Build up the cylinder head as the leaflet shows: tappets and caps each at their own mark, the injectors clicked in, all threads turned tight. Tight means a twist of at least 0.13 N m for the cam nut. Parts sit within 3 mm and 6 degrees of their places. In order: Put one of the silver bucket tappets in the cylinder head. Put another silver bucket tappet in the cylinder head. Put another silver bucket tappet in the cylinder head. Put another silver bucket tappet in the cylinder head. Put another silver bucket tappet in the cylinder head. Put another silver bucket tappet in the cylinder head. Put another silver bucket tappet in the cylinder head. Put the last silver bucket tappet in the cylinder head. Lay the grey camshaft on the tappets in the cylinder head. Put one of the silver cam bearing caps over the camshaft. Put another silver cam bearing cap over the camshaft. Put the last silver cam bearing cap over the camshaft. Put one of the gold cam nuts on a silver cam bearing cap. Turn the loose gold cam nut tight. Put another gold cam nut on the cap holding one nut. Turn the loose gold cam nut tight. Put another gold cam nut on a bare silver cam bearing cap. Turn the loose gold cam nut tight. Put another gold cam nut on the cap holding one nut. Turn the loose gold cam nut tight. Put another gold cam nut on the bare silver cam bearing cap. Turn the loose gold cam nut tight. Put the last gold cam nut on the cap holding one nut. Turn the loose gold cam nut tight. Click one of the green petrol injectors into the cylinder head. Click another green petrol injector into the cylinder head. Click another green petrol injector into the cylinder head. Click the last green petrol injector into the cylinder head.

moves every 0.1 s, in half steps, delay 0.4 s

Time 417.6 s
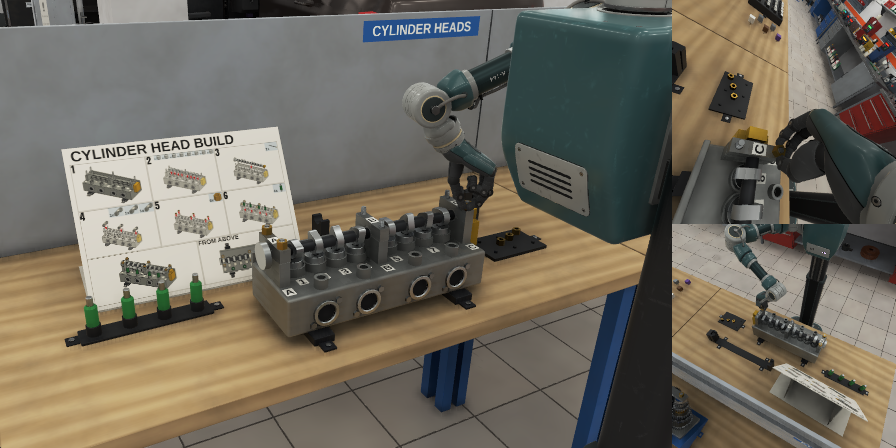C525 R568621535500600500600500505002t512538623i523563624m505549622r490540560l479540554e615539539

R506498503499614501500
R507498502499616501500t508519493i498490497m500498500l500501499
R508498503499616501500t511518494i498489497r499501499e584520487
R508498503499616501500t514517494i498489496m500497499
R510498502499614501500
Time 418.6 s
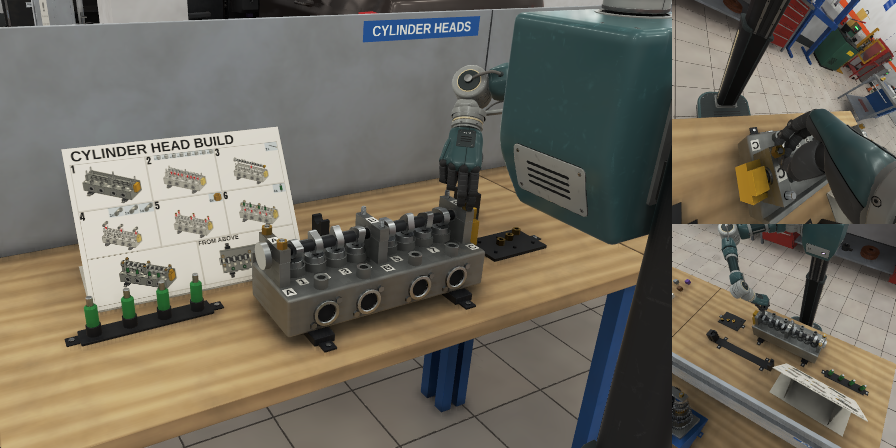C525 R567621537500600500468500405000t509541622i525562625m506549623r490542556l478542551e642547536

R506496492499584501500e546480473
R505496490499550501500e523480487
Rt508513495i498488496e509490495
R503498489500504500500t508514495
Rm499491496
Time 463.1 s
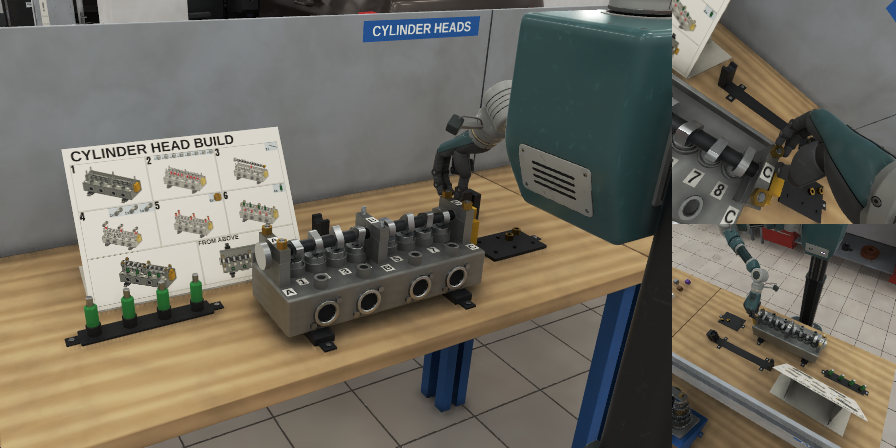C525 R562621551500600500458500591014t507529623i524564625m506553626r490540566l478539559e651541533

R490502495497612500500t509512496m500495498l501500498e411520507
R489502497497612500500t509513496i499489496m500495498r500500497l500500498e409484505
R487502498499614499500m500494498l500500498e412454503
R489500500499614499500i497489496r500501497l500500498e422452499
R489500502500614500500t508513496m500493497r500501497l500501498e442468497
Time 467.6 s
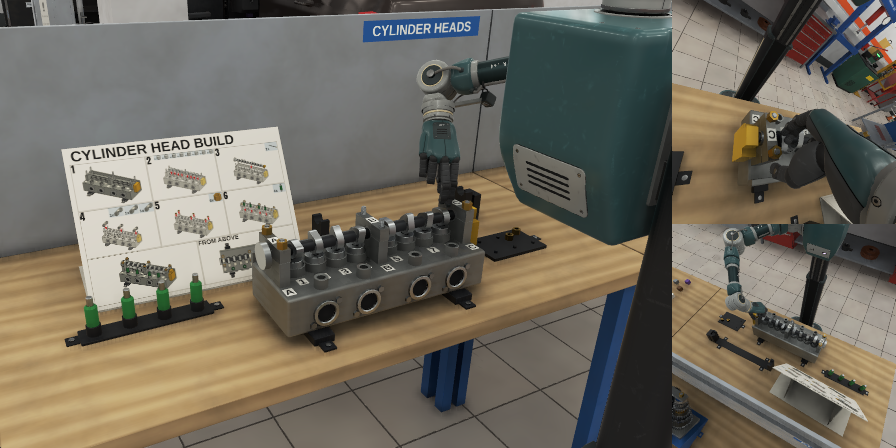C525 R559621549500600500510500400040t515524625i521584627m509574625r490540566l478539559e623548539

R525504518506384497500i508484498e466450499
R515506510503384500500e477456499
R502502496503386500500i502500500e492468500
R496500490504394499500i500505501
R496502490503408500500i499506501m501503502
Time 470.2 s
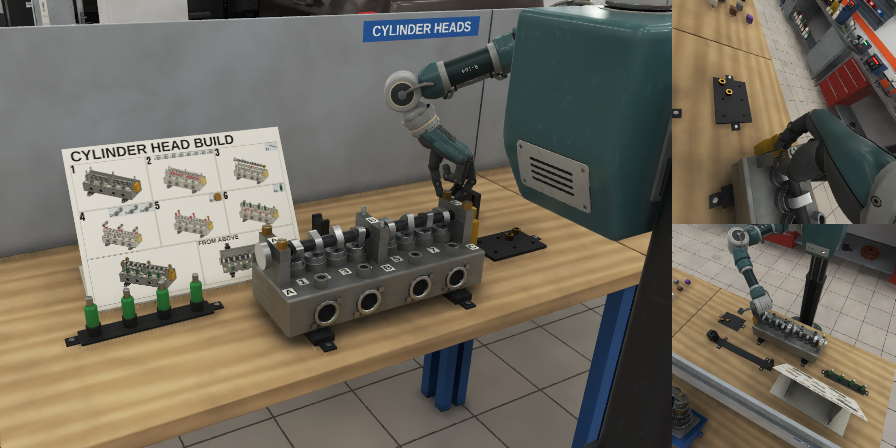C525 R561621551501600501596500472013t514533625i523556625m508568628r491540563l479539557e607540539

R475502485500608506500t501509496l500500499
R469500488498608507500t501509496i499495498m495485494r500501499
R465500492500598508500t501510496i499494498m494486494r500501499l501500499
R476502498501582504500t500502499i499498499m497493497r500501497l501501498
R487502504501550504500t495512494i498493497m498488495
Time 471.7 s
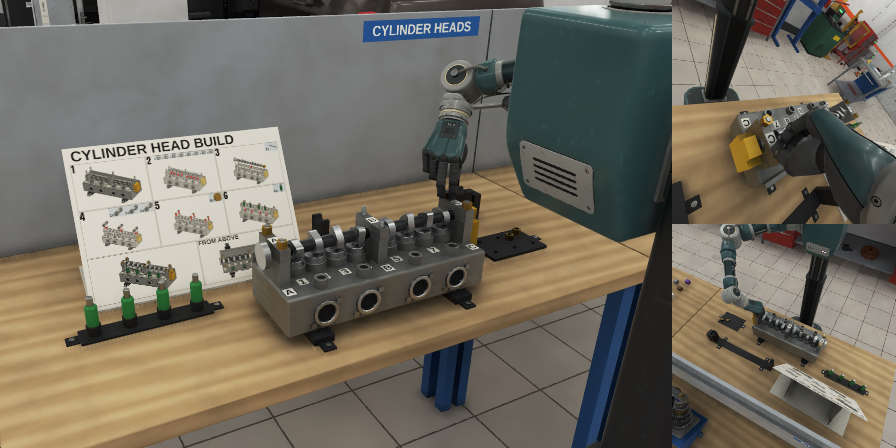C525 R561621549501600499463499407000t527550619i524555624m506557624r490542557l478542552e633546538

R500500508503548500500t492514492i496486494m499486493
Rt492515492
R503500509501508501500
Rr500500499
hold
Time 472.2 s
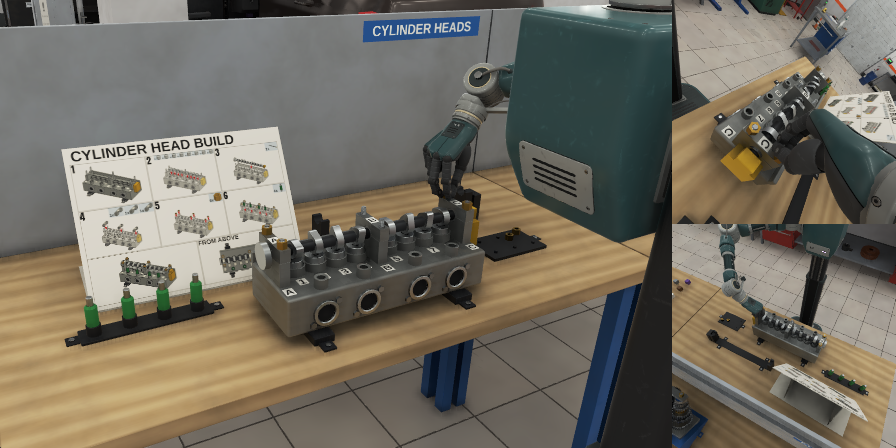C525 R561621549500600499424500435000t527551620i524555625m506557625r490543556l478542551e645545535

Rt494512494m500490495
Rt493503498i500490496m501496497r500499502l500499501
R505500506501498499500t489485504i501502499m501508501r500499503l501498505
R505500506501496499500t488473506i501510500m501516502r500498509l501497506
R505500506501492499500t487470507i501510500m501516502r500499505l501499507
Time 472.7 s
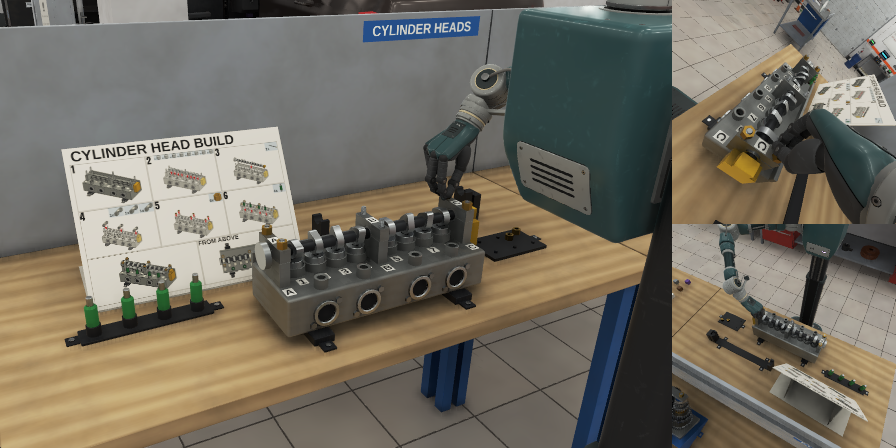C525 R560621549499600499417499444000t528553619i522557626m505553624r490543556l478541551e647544534

R504500507503484500500t485466507m501512501
R501504510503470500500t483466505m501504500r500500502
R496502501501446499500t491486501
R495498494503424500500t500501500m500499500r500500502l500500501
R497498491503404500500t503507500r500500502
R499500493501390499500t504508500
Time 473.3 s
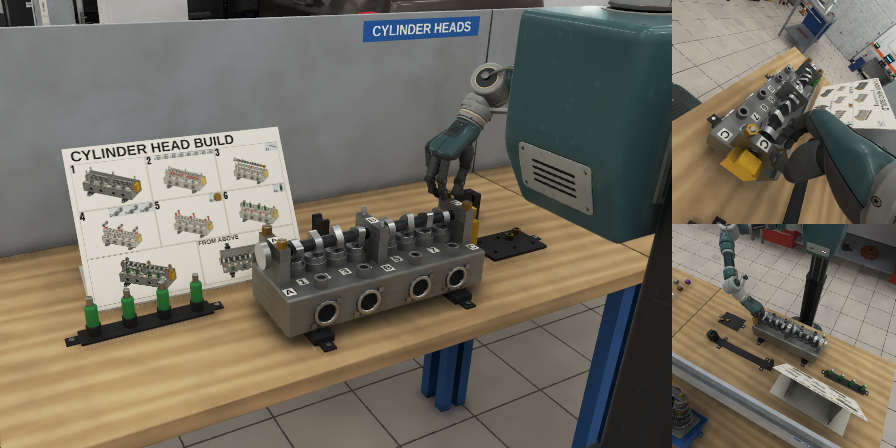C525 R561621549500600499419500441015t524538622i524567626m506568625r490541563l479539558e647544534

R499500496503384497500i499499499r500499501
R503502497503382497500i500497499
R509502497503380497500i501495499e414488501
R514502500503380497500i502494499e425480499
R520502504504380496500i504493499e441480498
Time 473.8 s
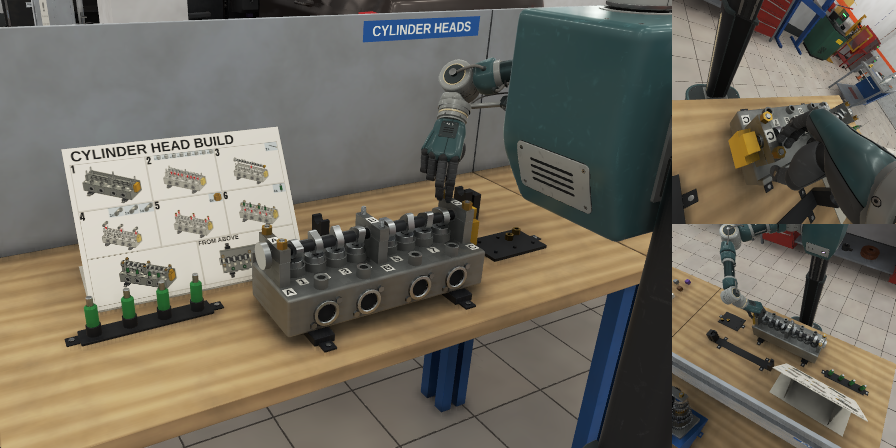C525 R560621550499600500467500405034t514521625i524571626m507570625r490541565l478539560e629546538

R525502512506380495500
R529504519507378496500i506495499
R510504505503378500500i503500500
R497502494504378499500i501502501
R495502491504382499500i500503501
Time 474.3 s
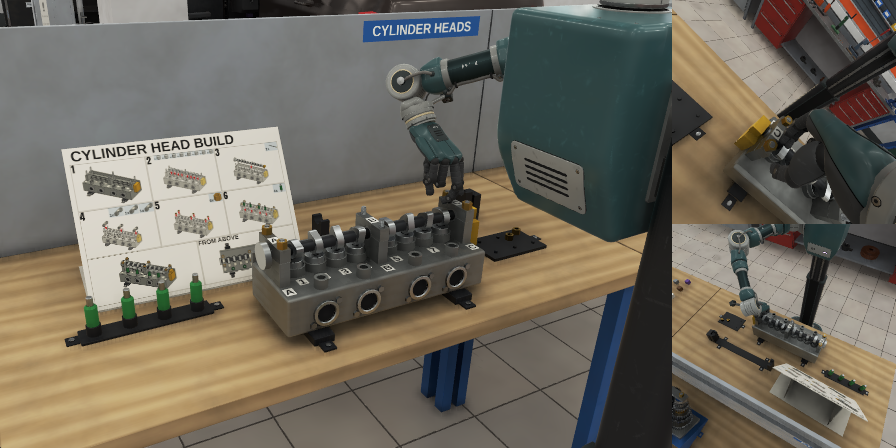C525 R556621547497600499571501430030t515524625i518571625m506569625r490540566l478539560e609543539

R496498490501394499500e514464500
R502498493501414499500
R503498497500448500500
R500498497500480500500
hold
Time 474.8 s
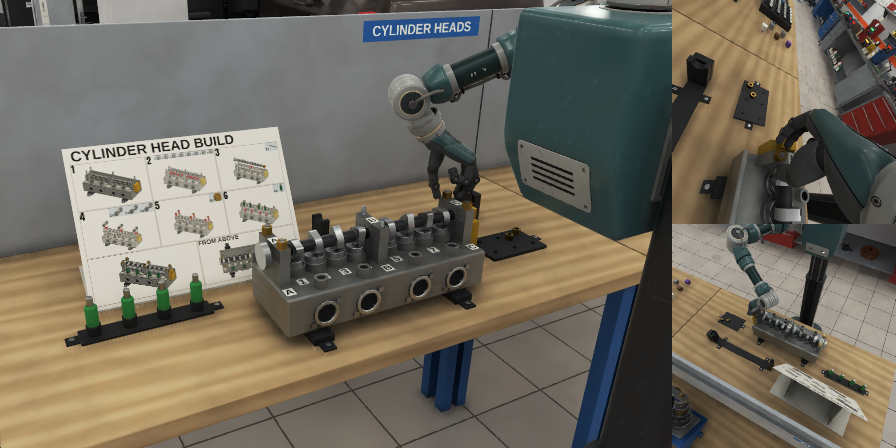C525 R561621550500600500597500526029t515524625i524568625m506569625r490540566l478539560e609537539

hold
hold
R500500497
hold
hold
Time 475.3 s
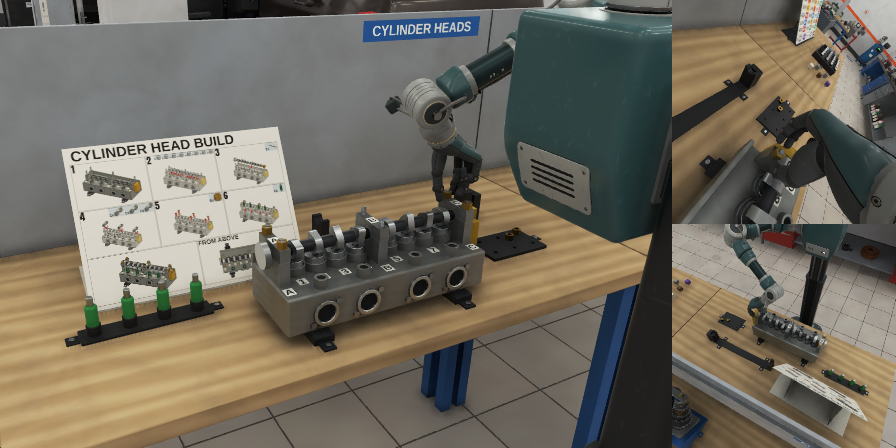C525 R561621550500600500578500563030t515524625i524569625m506570625r490540566l478539560e612532539

R500500497
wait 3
R500498497500502500500t500507500i500495500m500495500
R500498497500504500500
R500498497500506500500i500494500m500495500
R500500497500506500500t500506500i500494500m500495500
R500500497500510500500t500505500i500494500m500495500
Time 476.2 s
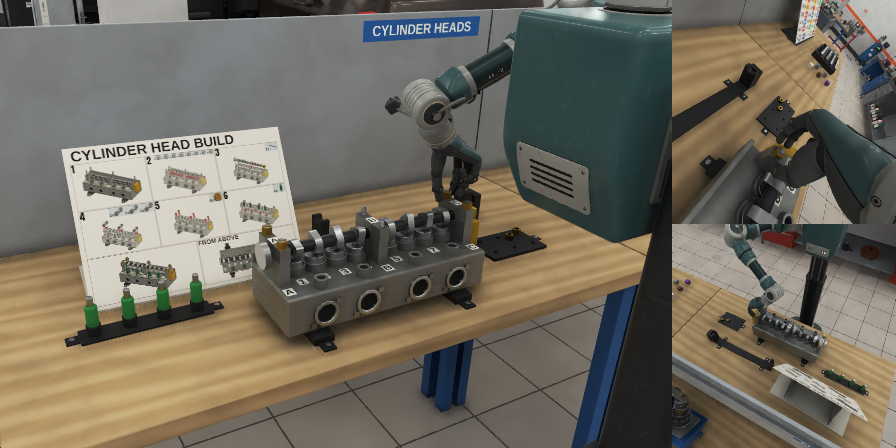C525 R561621549500600500578500562030t515524625i524569625m506570625r490540566l478539560e612532539

R500500497500514500500t500503500i500494500m500495500
R499500499500530500500t500500499i500499500m500495500
R499500499500548500500i499500499m500495500
R497500497500572500500t501510497i499495498m500498498
R497500497500588500500t502513497i499494498m499497498r500500498l501500498
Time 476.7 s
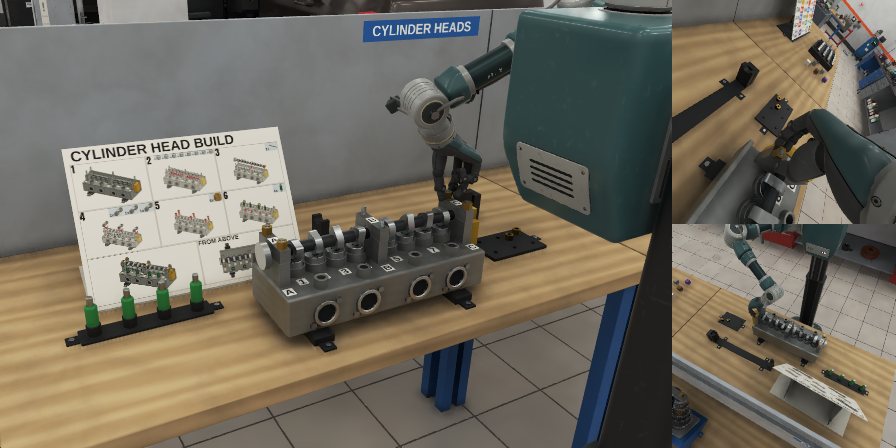C525 R561621550500600500581500558014t515532625i524561626m506562625r490540566l478539560e611533539

R497502497500598500500m499496498
R497502497499598501500m499491497r500500497l500500497
R497502494499600501500t508513497m498487495r500501498
R496504493497600503500t505515496i499496499m498487495r500501498l500501498
R493504490497600503500t503516495r500501498
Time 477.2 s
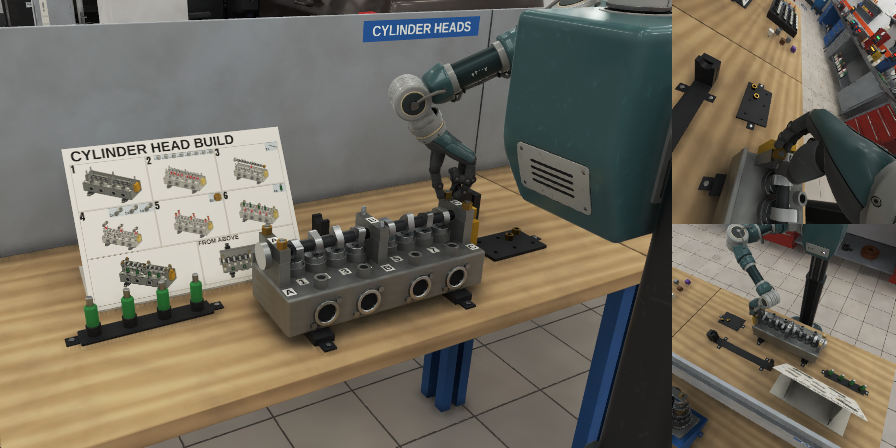C525 R561621550500600500598500522013t513531625i524558625m507561626r490540566l478539560e608537539

R491502487498598504500t500514496i499497500m497486495l500501499e531518501
R485502484498588504500t499511496i500498499m497486495r500501498l500500499e530514502
R479502487498574504500t500508497i500496499m497486495l500500499
R474500486500546506500t501508497i499495498m496486495
Rt501508497r500500499l500500499
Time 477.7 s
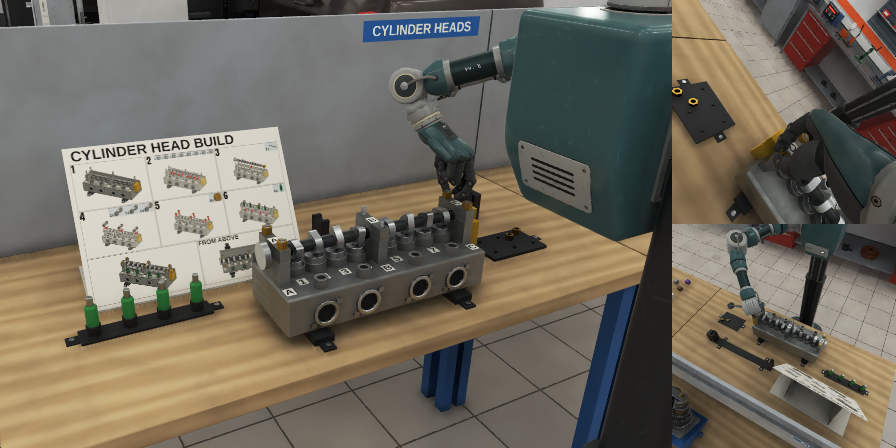C525 R563621552501600501576499434005t517539623i523553624m509567627r490541562l479540556e610544539

Rt500501500i499498499m495489496r499500497l501501498
Rt500494502i500501500m495492498
R469500488498504507500t500495502r500501499l500501499
Rr500500501l500500501
Rt501507497i499496499m494487495r500500502l500499501
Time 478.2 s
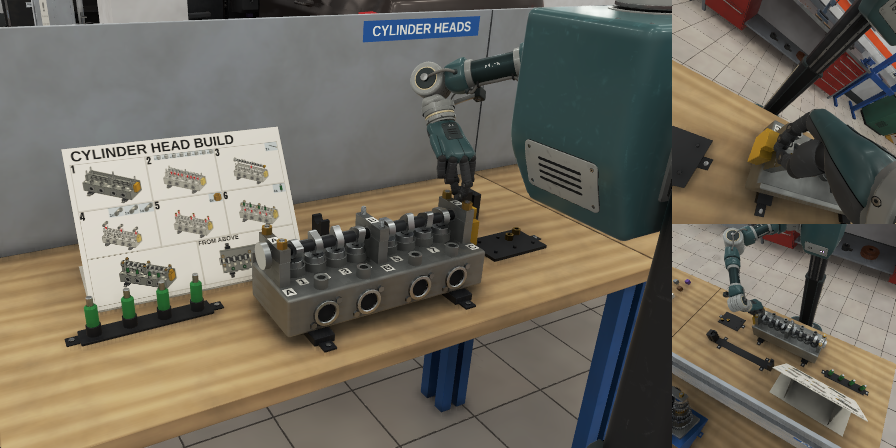C525 R565621551503600501535500406000t515546621i523554624m511564627r490542560l478540555e617545539

R496498496500500500500t502519491i498490496m494482492r500500501 B500500500
Rt503519491i498490496m494481492r500500499l501500499
Rt503517492i499490496m495483492r500501498
Ri498490496m498489495r500501498l500501498
R496498498t503515492r500501498
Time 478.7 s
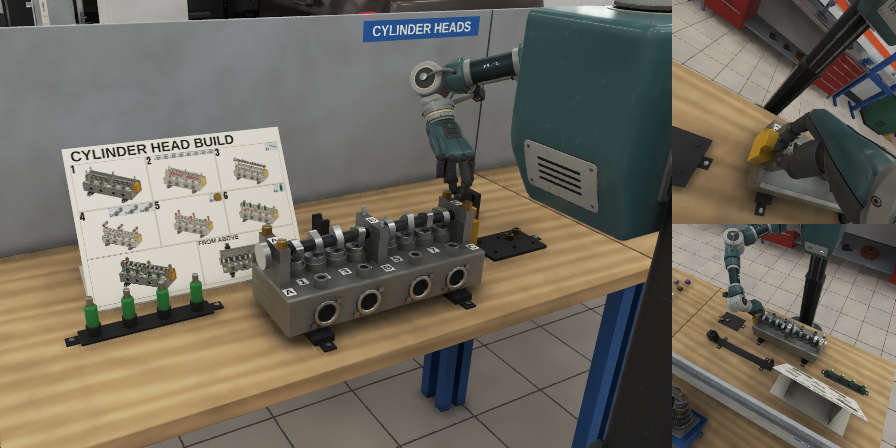C525 R565621552503600500534499406003t515542623i523554624m512566627r490542559l478541554e616545539

Ri497489495m499488494
R492498500501516501500t504514493i498488495l500500499
R494498500501534501500
R494498500503554503500r500500499
R493498501504568502500t504514493i497488495m500487494
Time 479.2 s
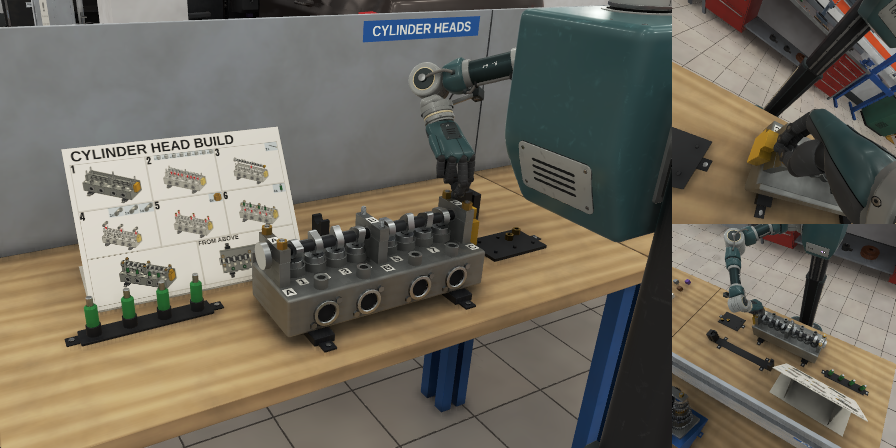C525 R565621551504600500535498406000t514551619i523554624m506556624r490543557l478541552e617545539

R493498504504570502500
R491498505503560503500
R491498505503538503500t503512494i498488495m498487494r499501499l500501499
R491500505503518503500t502504498i499493498m498491496r499501498l500501498
Rt501496501i500497500m498495498
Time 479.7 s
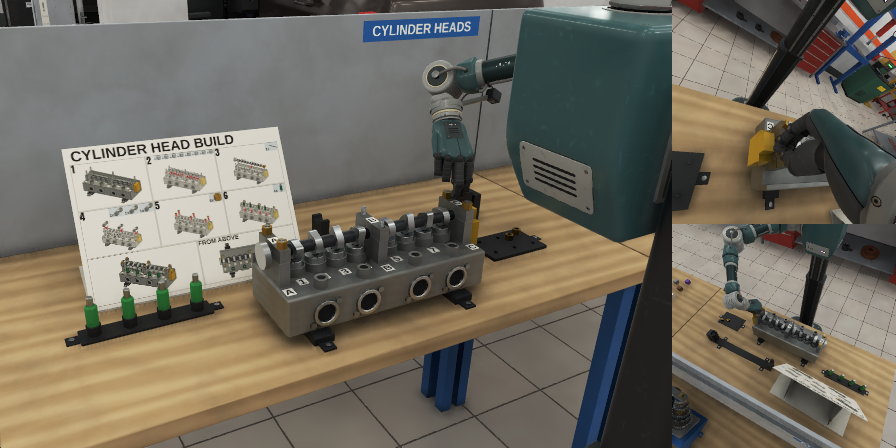C525 R566621551504600500503500400000t514552619i523553624m506557625r490543556l478541551e624546539

Rt500490503i501501501m499498500r500501499
Rr500499502l501499502
Rt500492502i501501500r500499502l500499501
R488500505501500501500t500490502i500507501m499502500r500498506l501498504
R488502505501498501500t500484502i500513501m499508500r501497505l501498507
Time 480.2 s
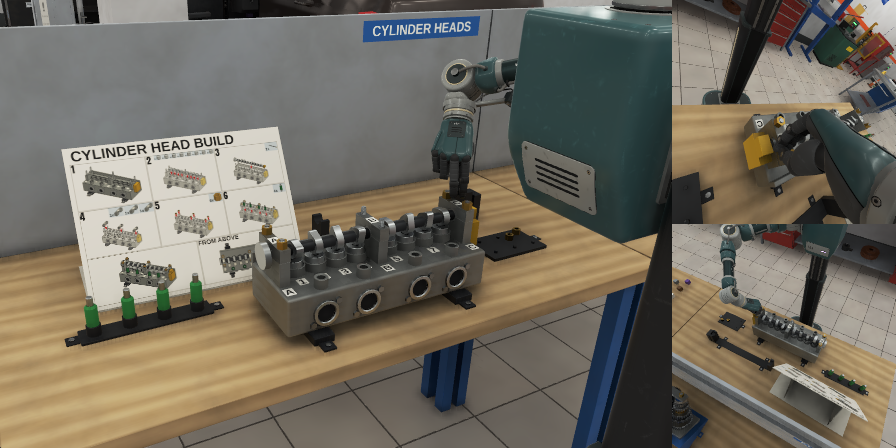C525 R566621551504600499475500403000t514550620i524553625m507558625r489543554l478542549e631546538

R489504502503496500500t500484501i500515500m499510499r500498508l501498508
R489504500503490503500m499509499r500499506
R487502498501480501500t501495500i499505499m499508500
R487500495501462501500m498508502r500500502
R489500494500438500500i499500500l501500501
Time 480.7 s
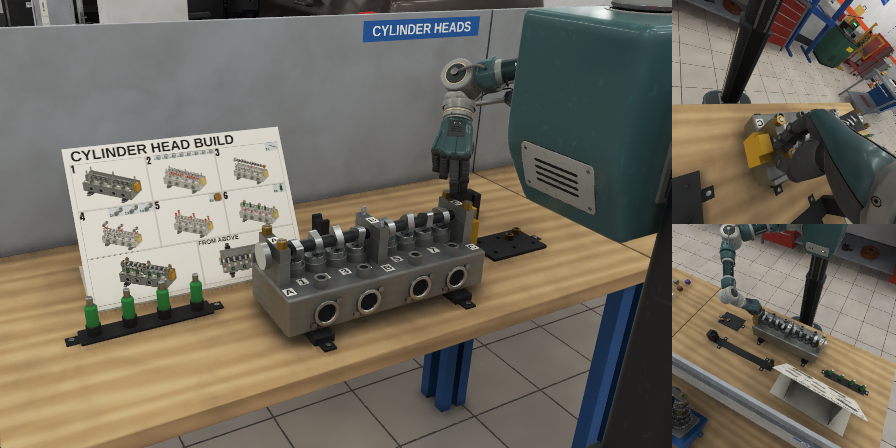C525 R566621551504600499476500403010t514535623i524560626m507562626r490541559l478540553e631546538

R490500493499414501500m498506502
R497502494499396499500m499504502
R503502494499386499500m500504502e432488500
R504502496499380499500
R503502494499378499500e452470498
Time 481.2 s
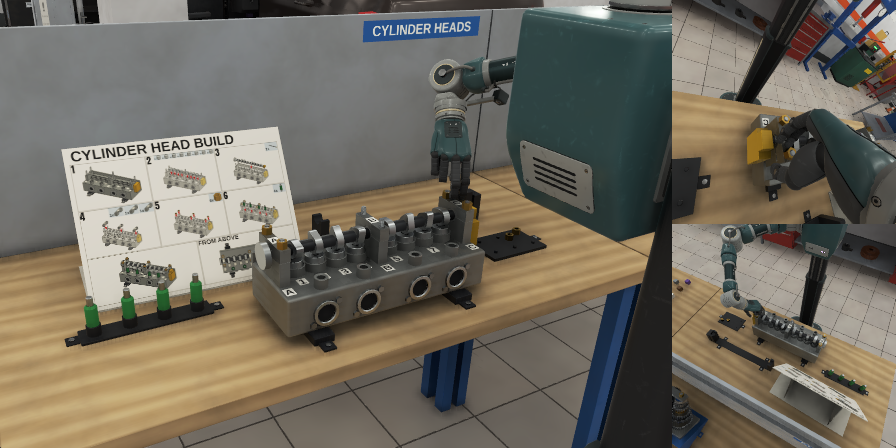C525 R565621552503600500502500400030t515524624i524570625m506570624r490540566l479539559e624546539

R500504494499378499500m501503502e465454497
R502502496499380499500m501500501
R502498496499380499500m501497499
R502498493499380499500m501496499
R502498490497380497500t494502500m500497499
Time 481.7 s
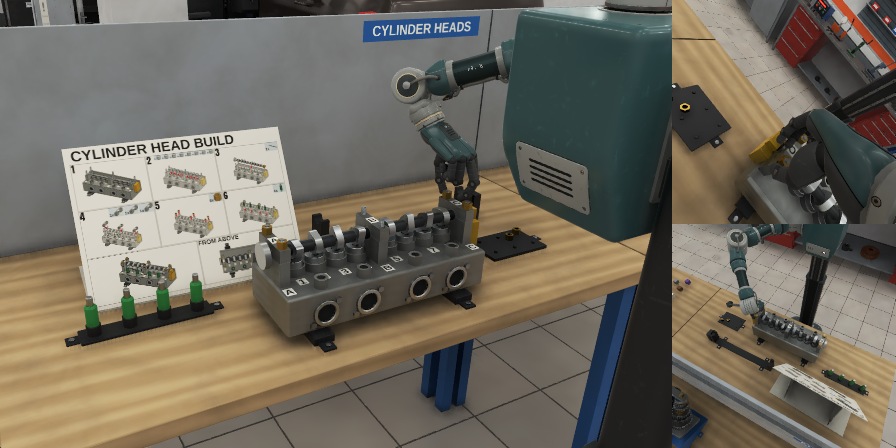C525 R564621551503600500583498444031t515524624i523569626m505572626r490540566l479539560e610543539

R505498490497380497500t492504500
R506500492497380497500t490506500
R507500493497386500500t491508499e579488500
R506500497497400500500t495508499e588512497
R506502500499426499500t494510498
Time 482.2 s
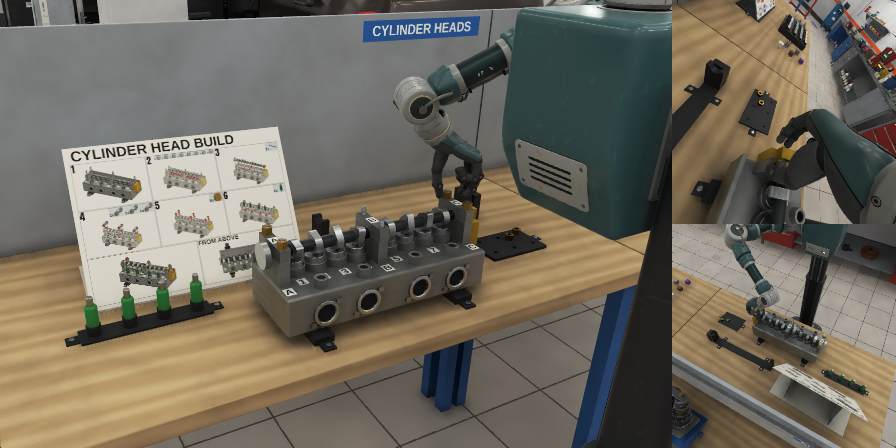C525 R564621552503600501590497543035t522520625i523569626m507570626r490540566l479539560e611532539

R507502502501460499500t491512497
Rt488513497
Rt486514496
Rt485514496
Rt488510498i500497500m500498500
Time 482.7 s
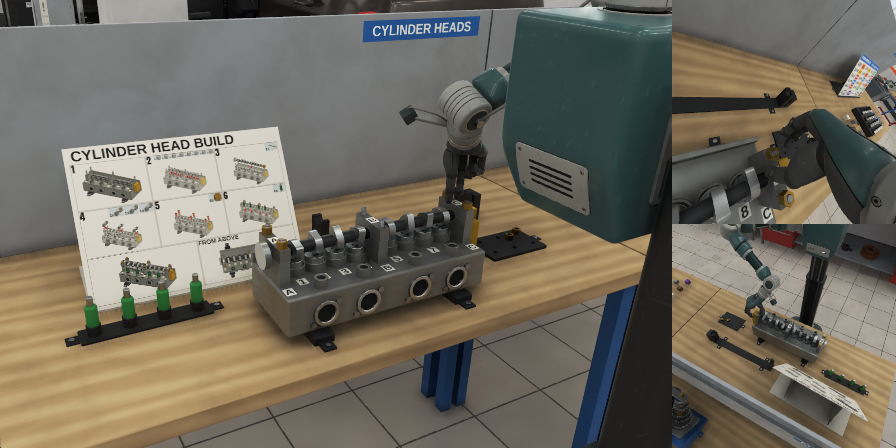C525 R564621551503600500524500597036t521518626i523569626m506569625r490540566l479539560e627530538

R511502503501502499500t492505499i500494500m500495500
R513502502500504497500t493504499i500494500m500495500
R513502502500506497500t493504499i500494500m500495500
R510502502501506499500t492504499i500494500m500495500
R507502499501510499500t492504500i500494500m500495500
R507502499501514499500t492504500i500494500m500495500
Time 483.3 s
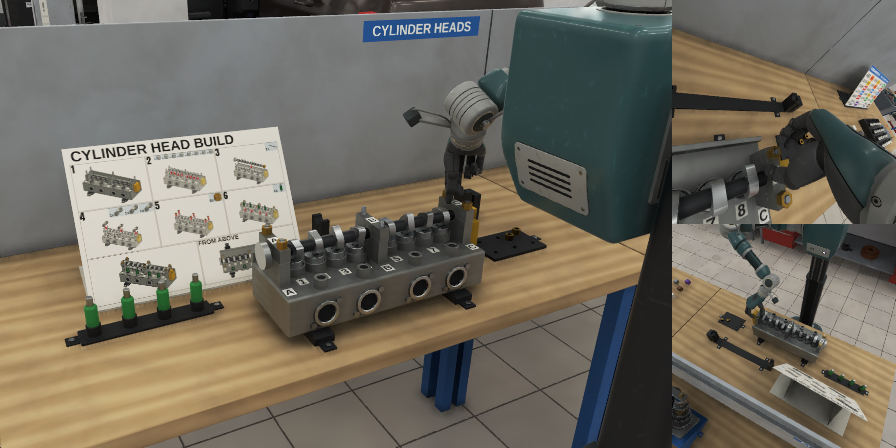C525 R564621550502600500518499598033t522519625i523567626m506568625r490540566l479539560e629530538

R504502499501528499500i500494500m500495500
R504502499501546499500t492504499i500493500m500495500
R501502499501570499500m500495500
R500502500501588499500i500496499m500494500
R499502499503598500500t498509499i500496499m500499499
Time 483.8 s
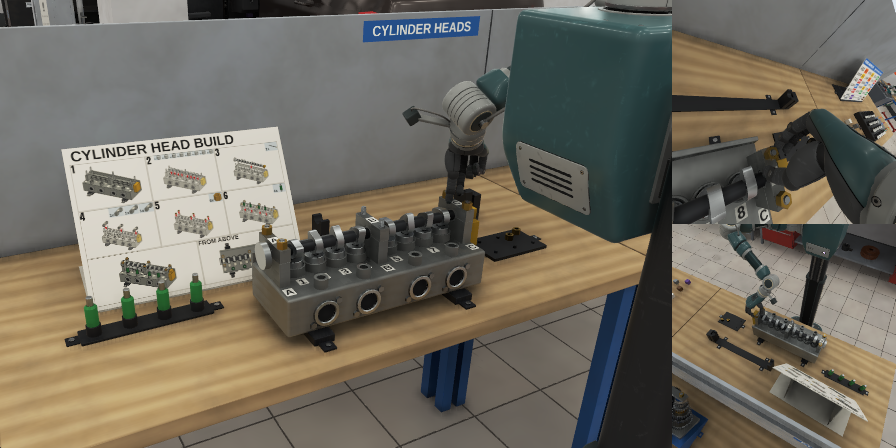C525 R565621551503600500524499597028t523516625i524559626m506560625r490540566l479539560e628530538

R497502497503600500500t501517497i499494497m500496497r500500498l500500498
R497502497503600497500t504526494i497489496m499492495r500500497l500500497e452518498
R499500501503602497500t507533490i496488494m499488493e456510497
R500500506504602499500i496489495m499491495r500500497l501500497e468508497
R503500509504600502500t512527491i496487493m500493497r500500497e480502499
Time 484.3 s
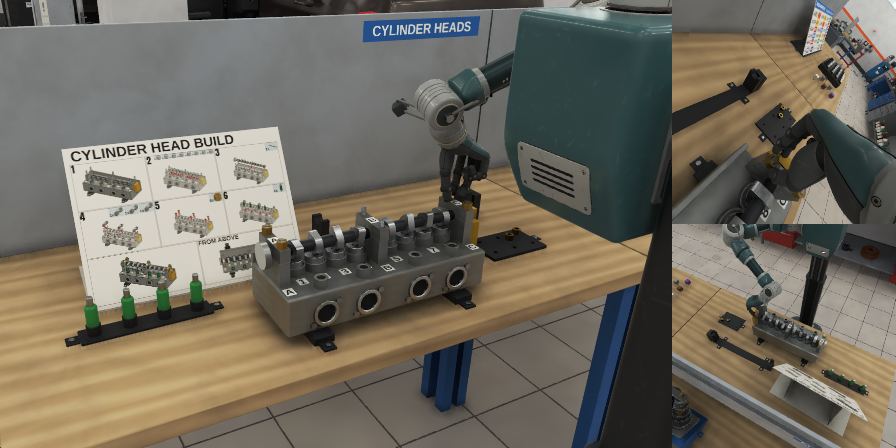C525 R565621551503600500576498565017t513519624i524550625m506552625r490540566l479539560e617536539

R501498510504592502500t516526492m500494499l501501498
R501498513503580500500t518525493r500500497l500500498
R501498513503552500500t517522494i496490495m501492497l500500498
Ri498493496m501490494r500501497l500500498
Ri500499499l500501498
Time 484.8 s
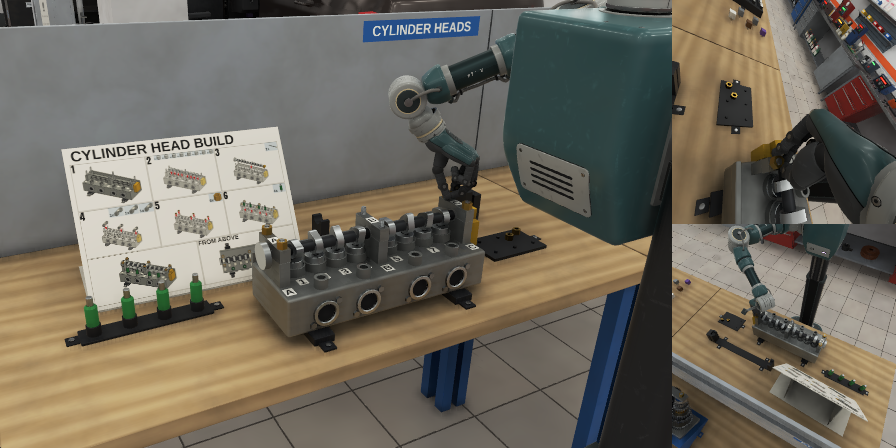C525 R564621549503600499599497487000t501532621i523543623m505543620r490540562l479539556e608539539

Rt516512497
Rr500501499l500501499
R498502507503510500500l500501499
R500502508503526500500i499500500r499501499
R500502508503546500500r499501499l500501499
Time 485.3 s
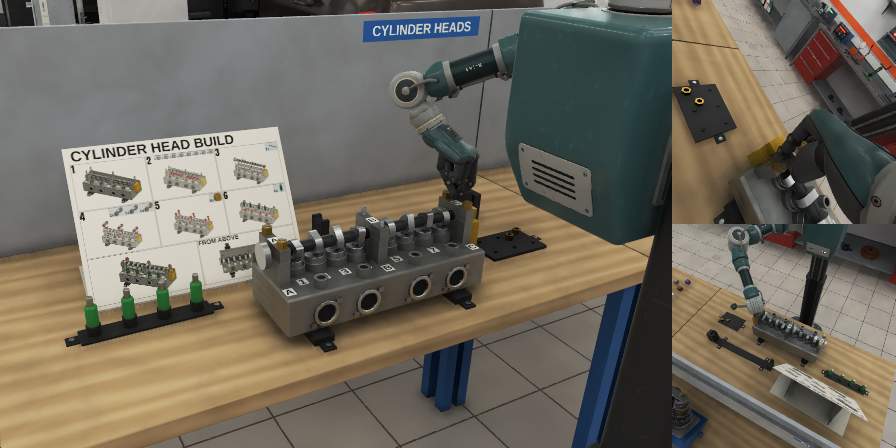C525 R565621550503600500588497452000t500547617i520537620m506549624r490540558l479540553e609540539

R498502510503566500500
R498502513504572502500i500498499r500502499
R498502513504568502500
R498502515506554500500
R498502515503532500500i500501500
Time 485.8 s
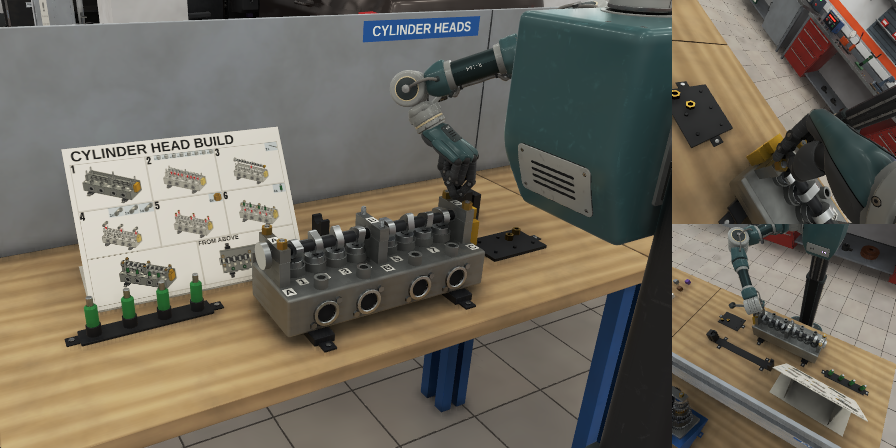C525 R565621550504600499580497440000t500549617i520539620m506550625r490542557l478541551e610542539

hold
Ri499498500m498480492
Ri499497499m498480491
Rt514505499
R497502508t512498502i502505502m498488493r500499502l500499501
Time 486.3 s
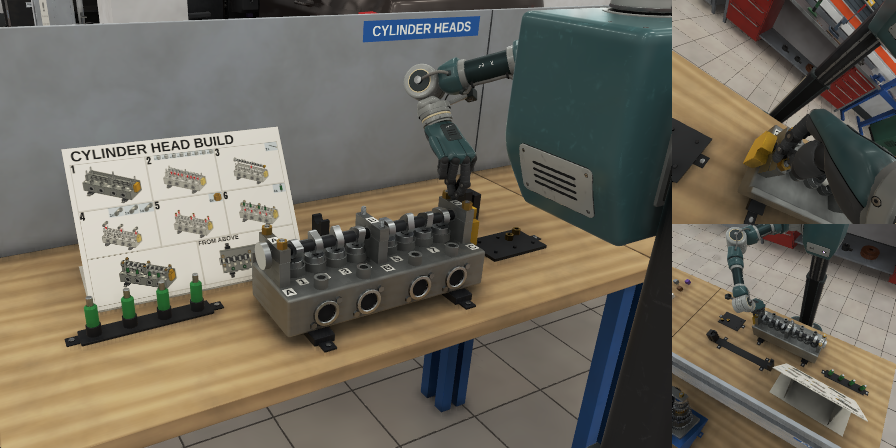C525 R565621549504600499546498411000t501553615i520537620m506552625r490543556l478542551e615544539

R496496504t511484507i504521507m499503497r500499503l500499503
R496490501t510473509i504532507m500516499r500498508l501497506
R493486498t511470509i503524504m501515498r500498505l501499505
R497486497t508469507i501517500r500499503
R499488496501500499500t505485502m500505499r500500502l500500502
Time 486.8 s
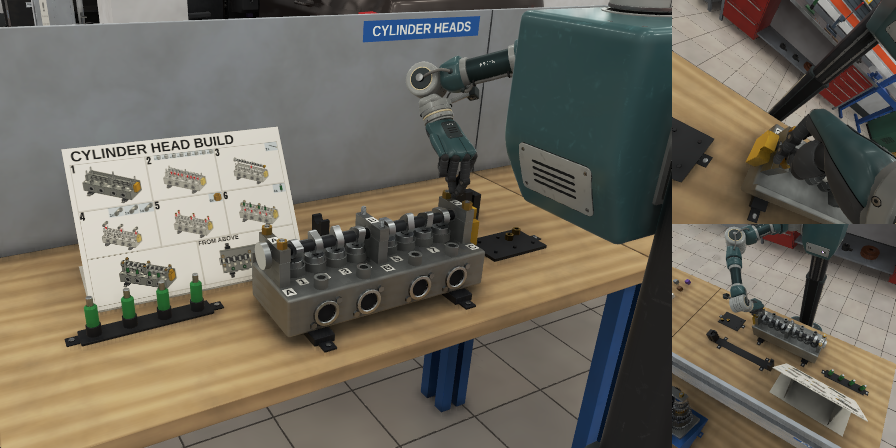C525 R565620551503600499544498410000t502554615i519536619m506553627r490543556l478542551e616544539

R499490496503488500500t502497501r500500502
R493494496501476501500t499503500l500500502
R490496495500466500500r500500502
R490498498500462500500
R492500500501460501500r500499501l501500501e472490499
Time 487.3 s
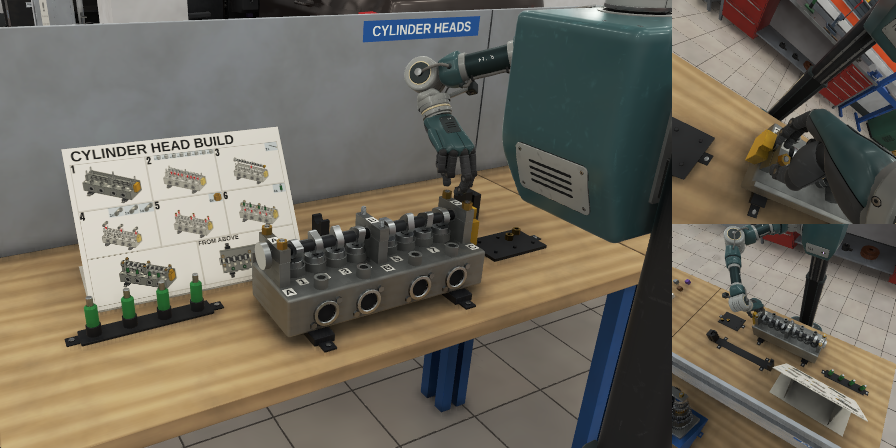C525 R564618552503600500544498410030t515522624i524567625m506569626r490541562l479540557e616542539

R493500498501462501500r500499501
R493498498501462501500
R493500496500462500500
R493500498501462501500
R493504498501462501500
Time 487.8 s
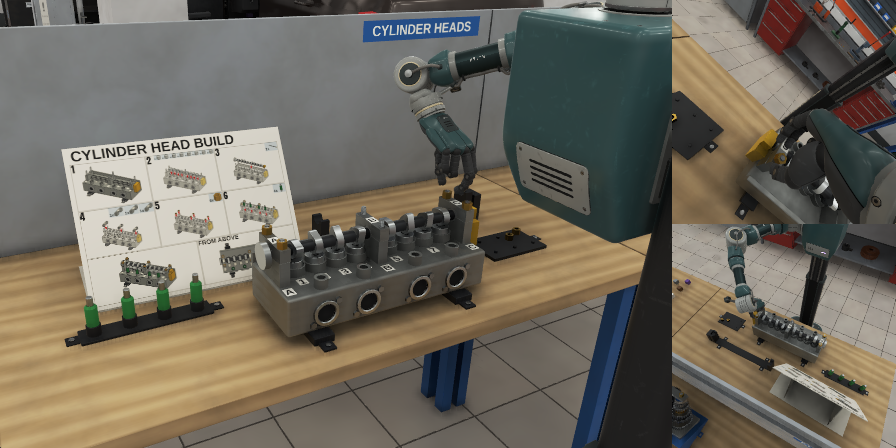C525 R563617552502600501567499426031t515523625i524570625m506570625r490541566l478540559e611540539

R494510497500470500500
R494516497500482500500
R497520497500492500500
R500518497
R500512497
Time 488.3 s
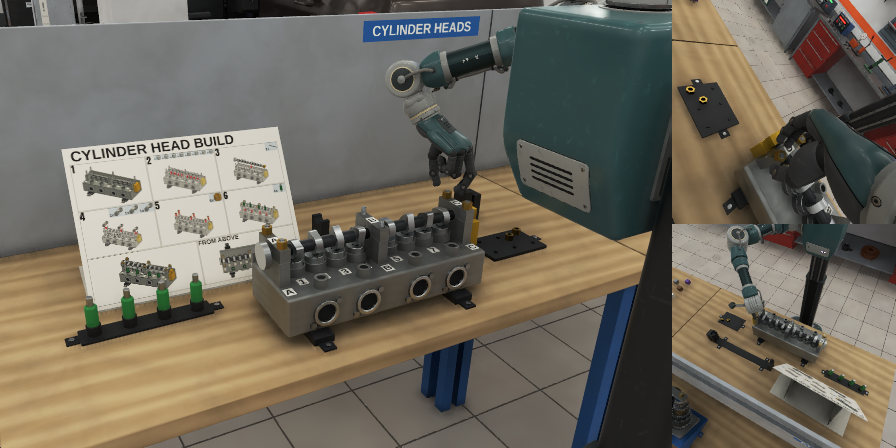C525 R561617552500600502588501452031t515523625i524570625m506570625r490540566l479539559e608538539

hold
hold
R500504492m500501502
R501504483499502501500
hold
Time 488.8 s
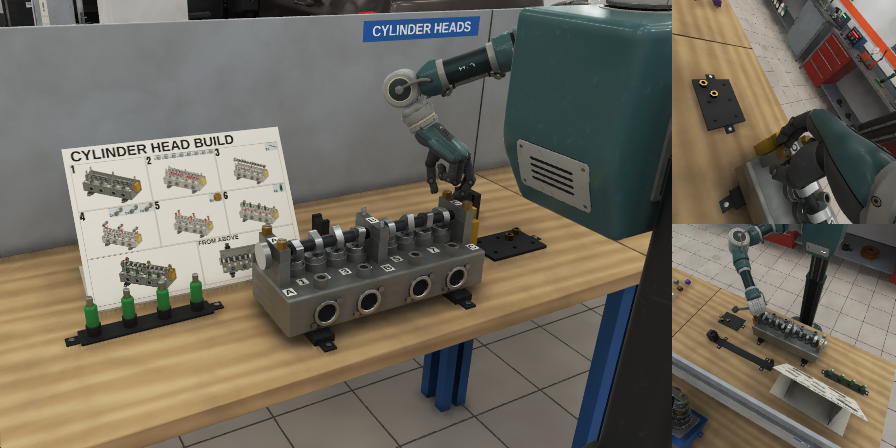C525 R561621552500600501592500460031t515523625i524570625m506569624r490540566l479539559e606540538

Rm500504503
Rm500505503
Rm500506503
hold
R500506494t500506500i500496501m500497502
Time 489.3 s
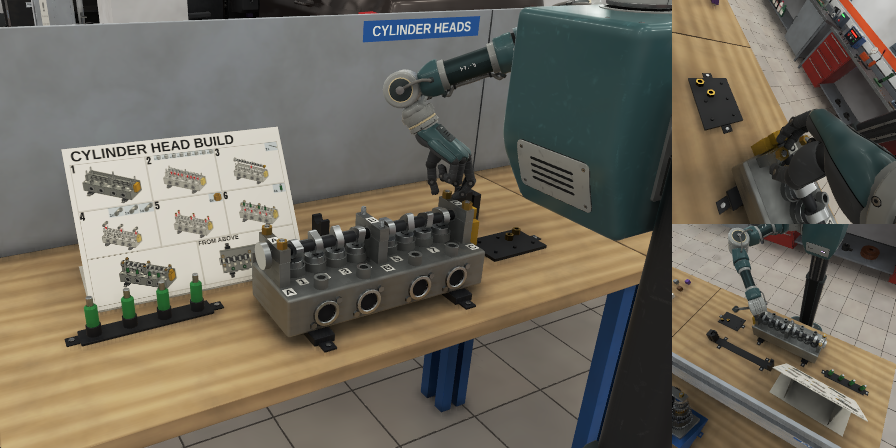C525 R561621551500600500591500459030t515523625i524570625m506567624r490540566l479539559e607540539

R500506492m500496501
Rt500506500i500495500
R497506494501502501500t500505500i499493500m500496501
R496506496501506501500t499505500i500493500m500496501
R496506496501510501500t499505500i500494500
R497506497500522500500t499500500i500493500m500496501
R499504499500540500500t500506498i499496499m500499500
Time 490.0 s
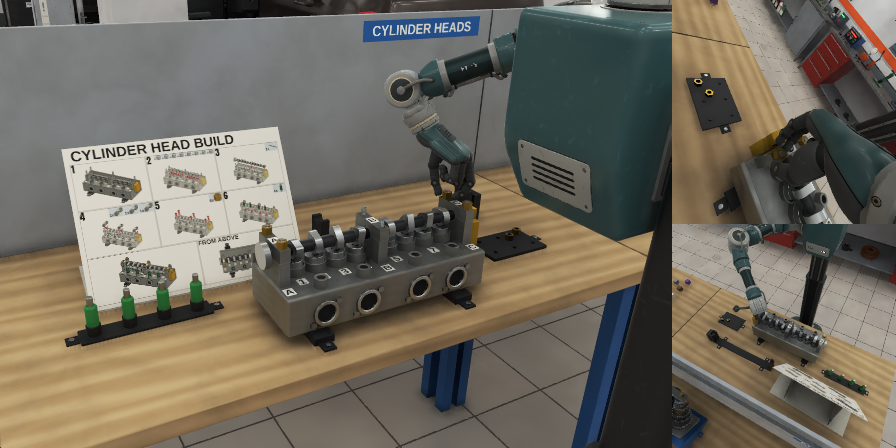C525 R561621550500600500591500460021t516529625i524566626m506563625r490540566l479539559e607540539

R499504499500558500500t502517494i498491497m500495498r500501498l500500498
R499506499501572501500t504528489i497487494m499491495r500500497
R499504499501578501500t505530487i497485493m499489494l501500497
R500502497500580503500t507529488m499488495r500500497
R499502496499576501500t511528488r500500497l501500498
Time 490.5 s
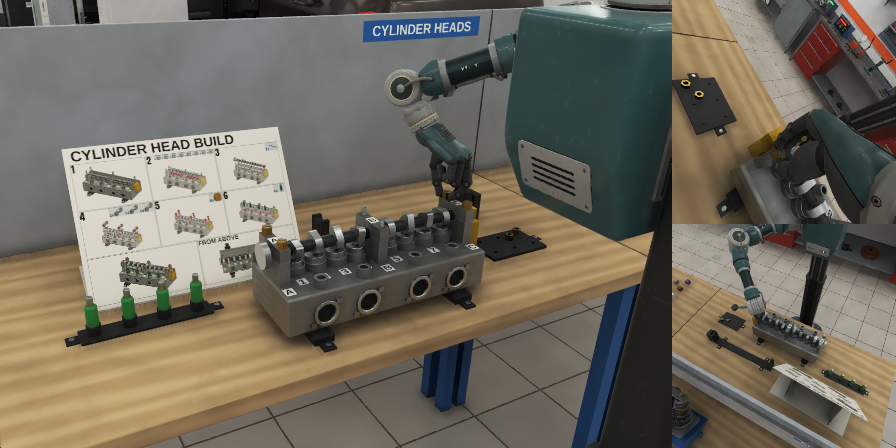C525 R561621550500600500587500450012t515531625i524559627m506558625r490540566l479539559e608541539

R497502494499568501500t514528488r500500497l500500498
R495500494501550501500t518528488i496488495r500500497l500500498e531502501
R493500496501526501500e514498500
Rt521529488i496491496r500501497l500501498
Rt509527488i498493497m499484493l500501498
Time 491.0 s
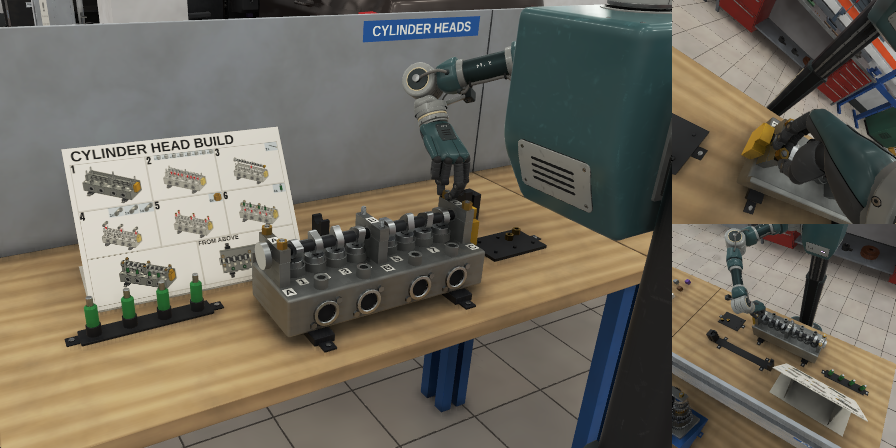C525 R561621550500600500543500410007t506535623i525556625m506560624r490540563l479539556e616545539

hold
Rt495515493i498492497m500488495l500500499
Rt493505498i499497498m500494497r500500501l500500501
R491502503501500501500t490489503i500507500m500504500r500500504l501498503
R493504501501498501500t489477505i501514501m500510501r500499504l500499506
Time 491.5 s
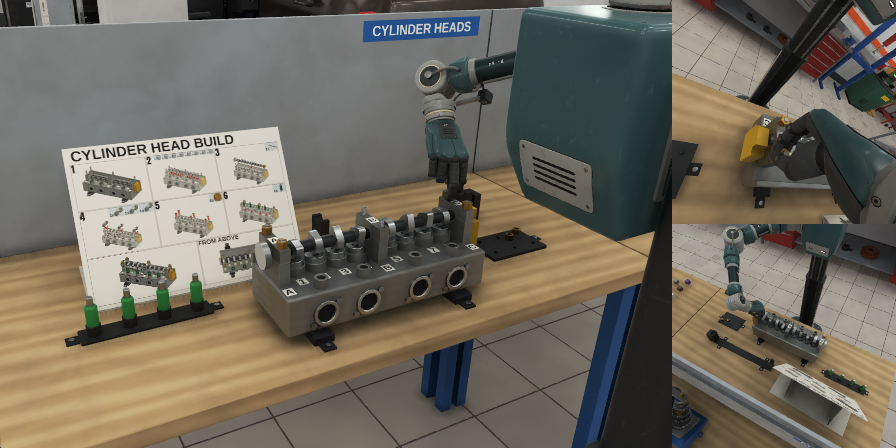C525 R562621550501600500517500401000t525547620i523552623m506559624r490541558l479540553e620545539

R492504500501494501500t488474505i501513501m500511501r500500507l500500504
R492502497501484501500t487474505i501511502m500510502l500500503
R495504494500470500500i501510502m500508501l500500502
R499504493500448500500t499498501i500509502m500506502
R502504493501426499500t501503500
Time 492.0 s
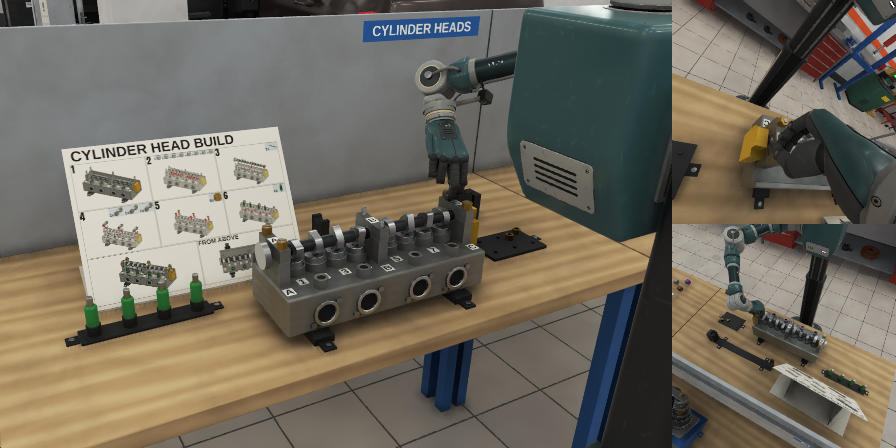C525 R562621550500600500517500402000t525545620i523559624m506562624r491540561l479539555e620545539

R502506493503414500500i501508502
R502506496501410499500
R503508497501418499500t501501500i501505501m500502501
R503508500501432499500m500501501
R503506500503458500500i500498500e489490500
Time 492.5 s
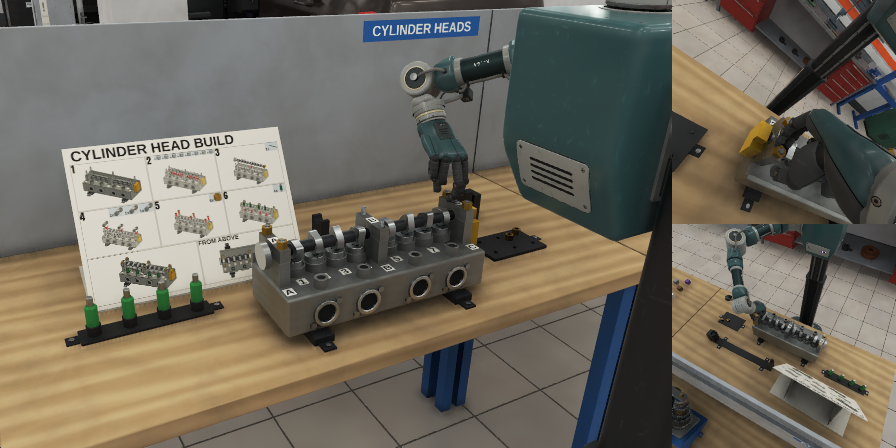C525 R560621550500600500550500413033t514522625i523568625m506571625r491540566l478539559e613544539

Ri500495499m501503502
hold
hold
Rt500503500i500496500m501500502
Rt500506500i500495500m500497501
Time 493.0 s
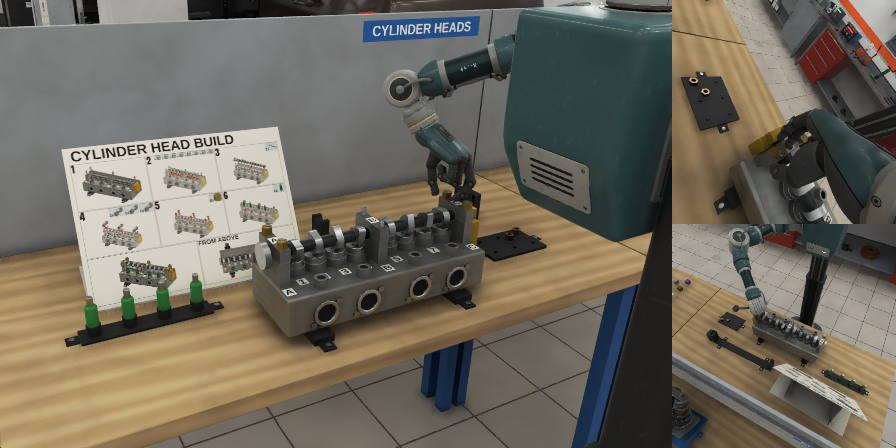C525 R561621550500600500591500458032t515524625i524574626m506569624r491540566l478539559e607541539

Ri500495500
R499506499500504500500t500505500i500495500m500496501
R499506499500508500500t500505500i500495500m500496501
R497504497501516501500t500505500i500495500
R499504499501532501500t500501500i500494500m500496501
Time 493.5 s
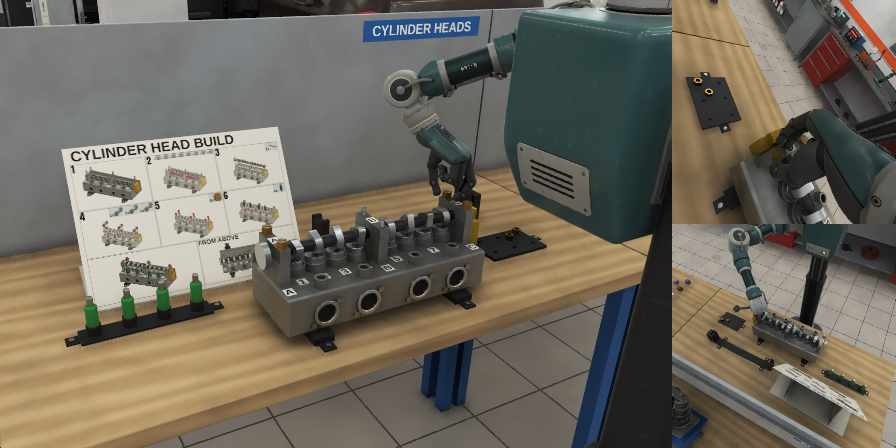C525 R561621550500600500591500460024t515528625i524566625m506567625r491540566l478539559e607540539

R500504497501548501500i500494500m500496501
R500504497500568500500i499500500m500496501
R499504499500580500500m500496500
R499504499500578500500t501503499i499499499m500501500
R497504497501566501500t501514496i499490497m500497498r499500499
